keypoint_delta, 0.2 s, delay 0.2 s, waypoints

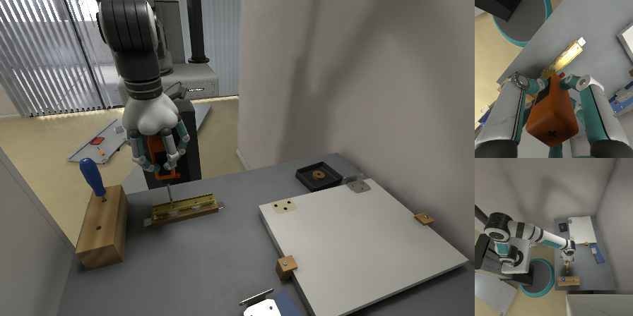R -162 294 393, -1 100 4, 17 4 -98, 37, tips 0 -29 146, 27 -9 146, 14 21 145, -10 24 145, -24 -6 145. Camera 493, 1 59 81, 100 -1 0

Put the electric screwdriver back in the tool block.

R501492500495501483503500516t501535477i458520463m475467469r513458468l542503468
